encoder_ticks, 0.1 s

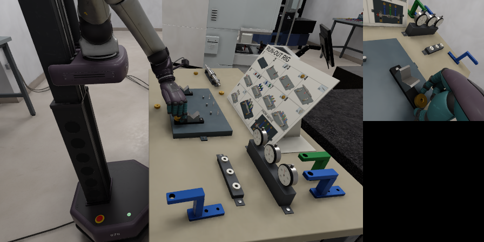R joints 77 53 49 136 52 -60 -41, 321 -247 913, 2 1 -100, 38 -92 0, 17, tips 14 24 125, 17 69 126, 7 43 70, -10 41 63, -22 40 57. Torso joints 770. Base. Camera 197 -904 1331, 17 82 -55, 98 -18 4
2923,2651,2602,3598,2642,1368,1586,17,14,24,125,17,69,126,7,43,70,-10,41,63,-22,40,57,770,0,0,2048

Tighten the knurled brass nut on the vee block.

2923,2651,2602,3598,2643,1368,1586,8,-2,31,125,32,62,126,7,43,70,-10,41,62,-21,40,57,770,0,0,2048
